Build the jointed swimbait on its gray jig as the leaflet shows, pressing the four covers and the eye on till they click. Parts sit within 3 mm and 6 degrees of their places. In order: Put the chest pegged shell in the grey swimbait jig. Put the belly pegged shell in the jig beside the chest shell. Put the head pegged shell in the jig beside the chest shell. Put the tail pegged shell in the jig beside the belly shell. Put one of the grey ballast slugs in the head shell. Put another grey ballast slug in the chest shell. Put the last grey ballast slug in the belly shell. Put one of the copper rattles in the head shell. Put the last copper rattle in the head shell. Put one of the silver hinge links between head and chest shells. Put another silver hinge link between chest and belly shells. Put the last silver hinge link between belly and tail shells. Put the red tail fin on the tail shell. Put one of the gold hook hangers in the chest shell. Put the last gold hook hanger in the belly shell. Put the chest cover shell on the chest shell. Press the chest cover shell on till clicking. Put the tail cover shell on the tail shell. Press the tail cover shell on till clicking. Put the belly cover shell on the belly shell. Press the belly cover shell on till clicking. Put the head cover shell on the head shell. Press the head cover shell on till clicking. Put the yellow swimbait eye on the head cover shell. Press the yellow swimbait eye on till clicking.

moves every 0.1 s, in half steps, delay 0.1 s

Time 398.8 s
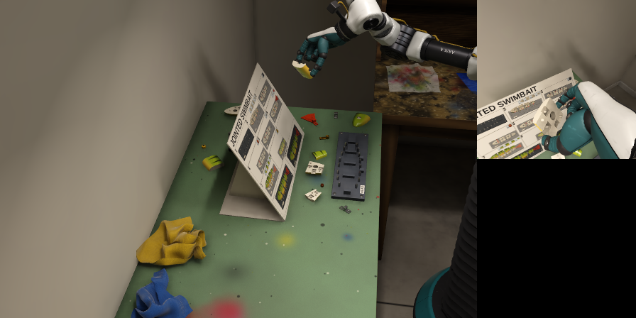C539 R534719624453577457445513583035t515512624i516578626m507545563r490543556l478542551e611728672

R507520487508494497500
R515544473518486490500
R523566464527476487500
R529580461534470485500
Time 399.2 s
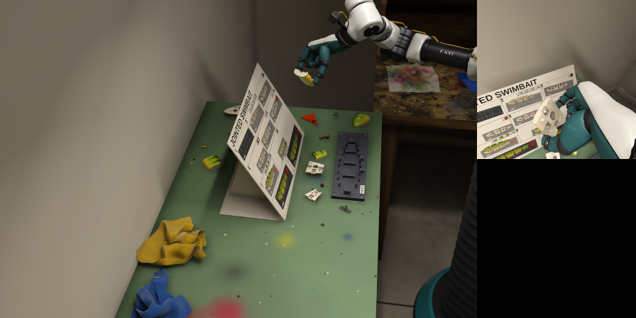C539 R536729620462584462438508578035t515512624i516578626m507545563r490543556l478542551e611731671

R536588465536468485500
R542592468535466484500
R543592469532466487500
R543594469532466487500
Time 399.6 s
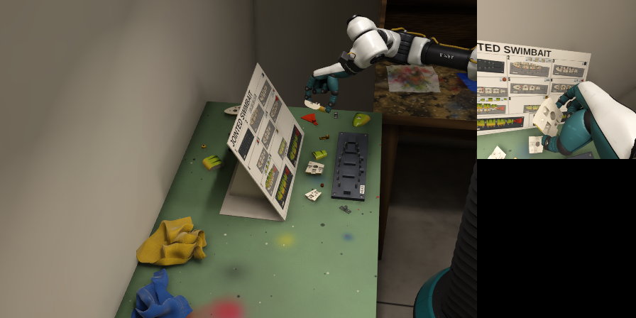C539 R544749614479595478421497562035t515512624i516578626m507545563r490543556l478542551e613734673

R543596472532464487500
R546592478529462487500
R552590483531460488500
R555584489529460489500
